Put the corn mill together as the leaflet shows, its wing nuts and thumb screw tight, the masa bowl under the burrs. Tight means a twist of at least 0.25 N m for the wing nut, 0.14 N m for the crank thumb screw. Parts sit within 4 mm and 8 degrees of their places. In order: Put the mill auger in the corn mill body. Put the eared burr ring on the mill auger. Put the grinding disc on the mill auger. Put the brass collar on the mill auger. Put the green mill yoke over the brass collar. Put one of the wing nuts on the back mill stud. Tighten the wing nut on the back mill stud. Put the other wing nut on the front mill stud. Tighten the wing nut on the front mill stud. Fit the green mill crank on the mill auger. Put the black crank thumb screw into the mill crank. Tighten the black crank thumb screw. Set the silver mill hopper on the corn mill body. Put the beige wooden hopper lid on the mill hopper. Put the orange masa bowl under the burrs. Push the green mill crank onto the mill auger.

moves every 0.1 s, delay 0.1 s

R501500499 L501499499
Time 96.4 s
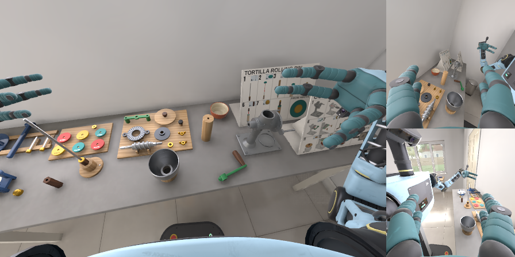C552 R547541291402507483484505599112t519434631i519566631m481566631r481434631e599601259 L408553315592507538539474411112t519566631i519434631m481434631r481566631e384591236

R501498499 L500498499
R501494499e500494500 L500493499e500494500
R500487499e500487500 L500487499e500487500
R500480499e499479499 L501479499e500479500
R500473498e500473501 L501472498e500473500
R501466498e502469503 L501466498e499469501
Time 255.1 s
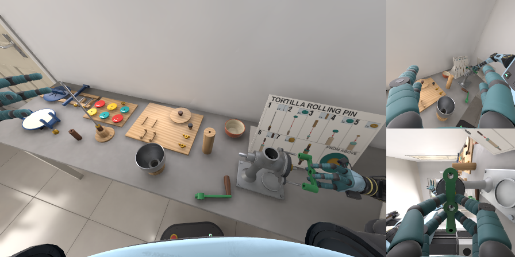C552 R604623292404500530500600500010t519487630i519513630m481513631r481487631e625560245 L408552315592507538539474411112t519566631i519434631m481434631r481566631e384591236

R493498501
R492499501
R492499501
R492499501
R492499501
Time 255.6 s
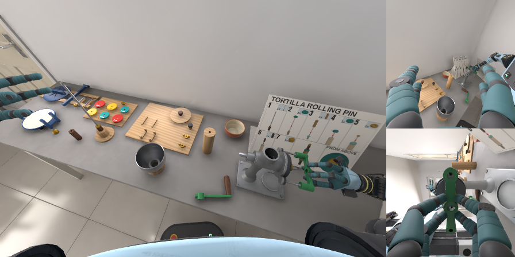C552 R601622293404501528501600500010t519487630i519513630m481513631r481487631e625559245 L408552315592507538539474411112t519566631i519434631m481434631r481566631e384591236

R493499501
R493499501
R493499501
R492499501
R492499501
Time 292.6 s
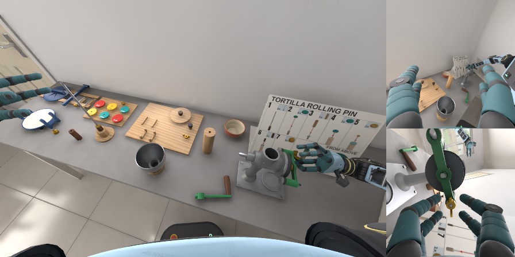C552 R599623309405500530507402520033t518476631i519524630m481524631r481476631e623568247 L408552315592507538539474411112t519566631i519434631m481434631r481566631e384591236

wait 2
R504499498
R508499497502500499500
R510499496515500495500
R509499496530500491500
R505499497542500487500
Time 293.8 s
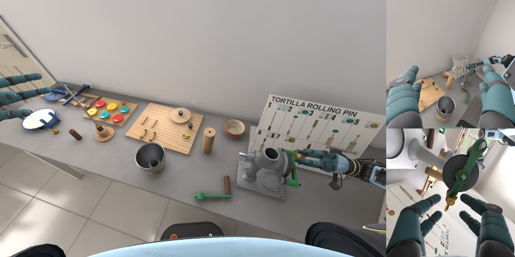C552 R602622308405500530484415450034t518475631i519525631m481525631r481475631e623569247 L408552315592507538539474411112t519566631i519434631m481434631r481566631e384591236

R500499499551500485500
R500499499551500485500
R499500499550500485500
R500499499550500485500
R500499499550500485500e500498501
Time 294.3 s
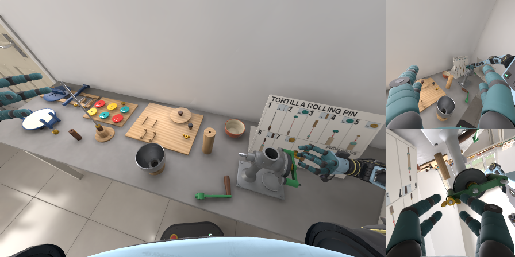C552 R602622308405500530471470409034t518475631i519525631m481525631r481475631e623570246 L408552315592507538539474411112t519566631i519434631m481434631r481566631e384591236

R500499499551500485500
R500499499551500485500
R500500499551500485500
R500500499551500485500
R500500499551500485500
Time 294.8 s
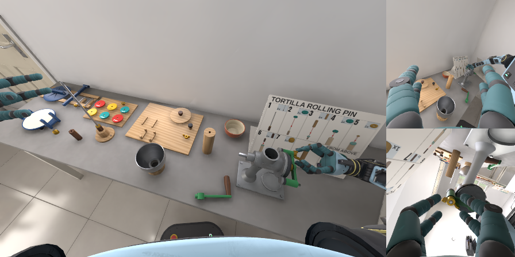C552 R602623308405500530473541413034t518475631i519525631m481525631r481475631e623570246 L408552315592507538539474411112t519566631i519434631m481434631r481566631e384591236

R500499499551500485500
R500499499551500485500
R499499499551500485500
R499499499548500486500
R496500499535500490500
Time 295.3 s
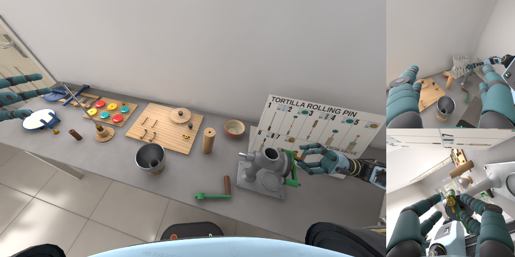C552 R602623308405501530488591461034t518475631i519525631m481525631r481475631e623570245 L408552315592507538539474411112t519566631i519434631m481434631r481566631e384591236

R493499501
R490500501508500498500
R490499502
hold
hold
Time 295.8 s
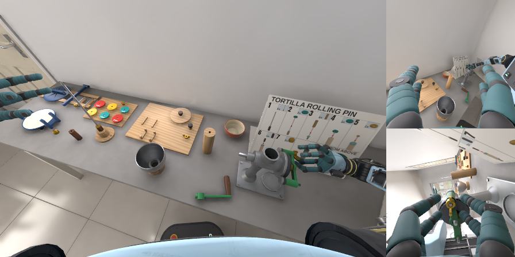C552 R599623308405500530495598483034t518475631i519525631m481525631r481475631e623570245 L408552315592507538539474411112t519566631i519434631m481434631r481566631e384591236

hold
hold
Rt500505500i500495500m500496500r500504500
hold
Rt500505500i500495500m500496500r500505500
Rt500505500i500495500m500496500r500504500
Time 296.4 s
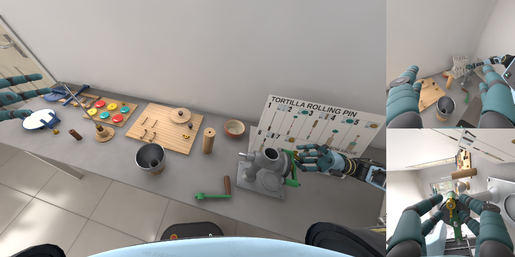C552 R599622309405500530495598483026t518479631i519521631m481522631r481478631e623569245 L408552315592507538539474411112t519566631i519434631m481434631r481566631e384591236

Rt500505500i500495500m500496500r500504500
Rt500505500i500495500m500496500r500504500
Rt500505500i500495500m500496500r500504500
Rt500505500i500495500m500496500r500504500
Rt500505500i500495500m500496500r500504500
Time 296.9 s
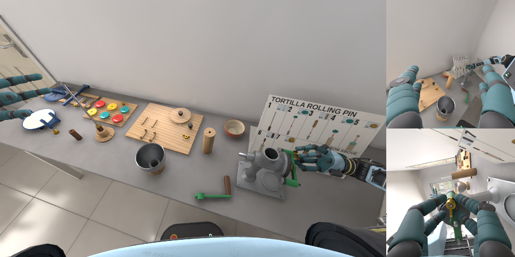C552 R599622309405500530495598483011t518487631i519514631m481517631r481484631e623569245 L408552315592507538539474411112t519566631i519434631m481434631r481566631e384591236

Rt500505500i500495500m500496500r500504500
Rt500505500i500495500m500496500r500504500
Rt500505500i500495500m500496500r500504500
Rt500500499i500499499m500501500r500504500
Rt500502499i500498499m500501500r500499500
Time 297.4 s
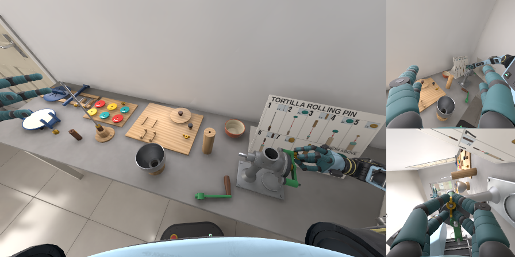C552 R599622309405500530495598483001t518492632i519510632m481511631r481489631e623569245 L408552315592507538539474411112t519566631i519434631m481434631r481566631e384591236

Rt500511495i500484492m500486494r500513494
Rt500521489i500471483m500472485r500525485
Rt500526483i500463473m500466476r500533476
R500500499497500501500t500525484m500468478r500531478
R500500499494500502500
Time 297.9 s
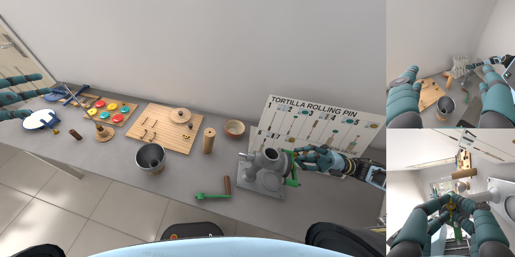C552 R599622309405500530495598483000t518494630i519508631m481508630r481494629e623569245 L408552315592507538539474411112t519566631i519434631m481434631r481566631e384591236

R500500499487500504500r500530479
R500500499481500506500
R500500499474500508500
R500500499469500509500
R500500499466500510500
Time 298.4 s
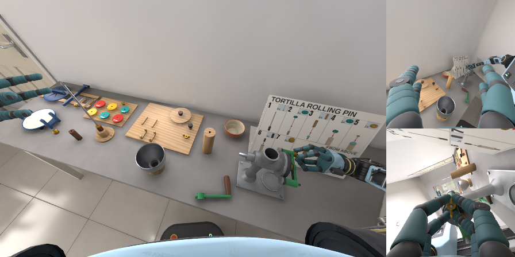C552 R599622309405500530488592462000t518494630i519508631m481508630r481494629e623570245 L408552315592507538539474411112t519566631i519434631m481434631r481566631e384591236

R500500499465500510500
R500500499465500510500
R500500499465500510500
R500500499465500510500
R500499499465500510500
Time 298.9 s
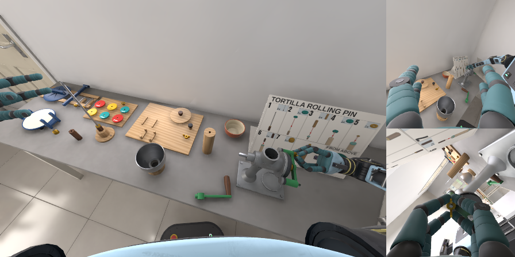C552 R599623309405500530477562425000t518494630i519508631m481508630r481494629e623569245 L408552315592507538539474411112t519566631i519434631m481434631r481566631e384591236

R500499499465500511500
R500499498465500511500
R500499498465500511500
R500499498465500510500
R500499498465500510500
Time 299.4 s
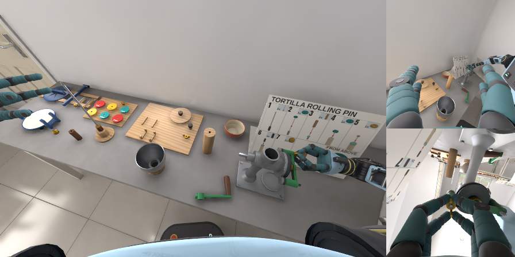C552 R599623309405500530470517406000t518494630i519507631m481508630r481494629e623569245 L408552315592507538539474412112t519566631i519434631m481434631r481566631e384591236

R500499499465500510500
R500499499465500510500
R500499499466500510500
R500499499472500509500i500466475m500467477r500528480
R500499499478500507500
